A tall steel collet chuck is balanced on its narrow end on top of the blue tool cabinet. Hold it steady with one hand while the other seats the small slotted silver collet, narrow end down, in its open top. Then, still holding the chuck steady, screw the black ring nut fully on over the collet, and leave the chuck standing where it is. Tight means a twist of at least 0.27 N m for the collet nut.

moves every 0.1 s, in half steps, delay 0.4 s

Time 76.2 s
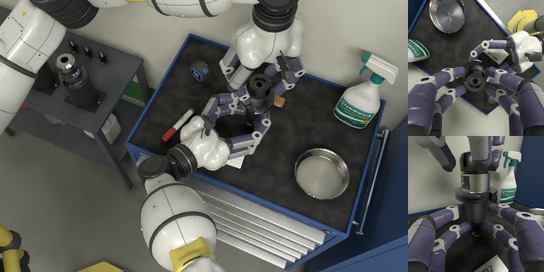C564 R533738382574516565566500425053t530462734i529540734m471531733r471471732e504665231 L534702384500600500407500463057t529541735i529458735m471459735r471541735e423650408

L499500502500404500500e493484496
L500498500500406500500
Rt500531488i501458484m501471490r501530488 L501498498500406500500
L499500502498406499500e493484496
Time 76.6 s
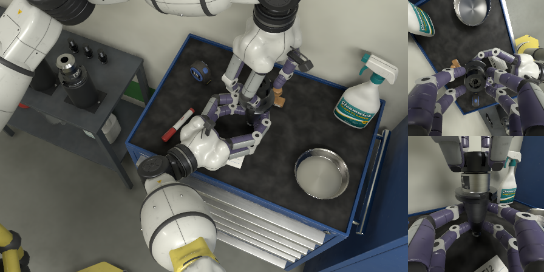C564 R533738382574516565566500425053t530462734i529540734m471531733r471471732e504665231 L534702384500600500448500415057t530541735i529459735m471459735r471541735e422646407

L499500502498406499500
L498496499501410498500
L500498500501408498500
L500500500500406500500e495482493
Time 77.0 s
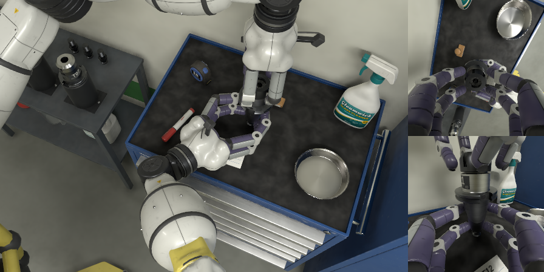C564 R533738382574516565566500425053t530462734i529540734m471531733r471471732e504665231 L534702384499600500510500401057t530541735i529459735m471459735r471541735e421642405

L499500502498406499500
L500500500498408499500
L500500500500408500500e495480490
L500498500500406500500
